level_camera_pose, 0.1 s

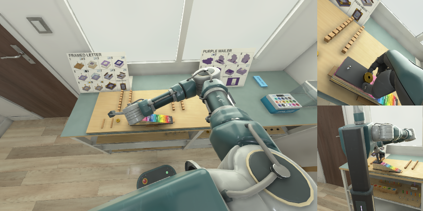R -122 569 315, 0 100 0, -5 0 100, 16, tips 14 25 124, 15 67 125, 6 45 69, -10 42 62, -22 41 56. Base. Head -18 56. Camera 1466, 0 83 56, 100 0 0
R470642329500600500495500600016t500500500i500500500m500500500r500500500l500500500 B500500500 E500500

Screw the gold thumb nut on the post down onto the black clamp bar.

R470642329500600500495500600015t490502500i510499500
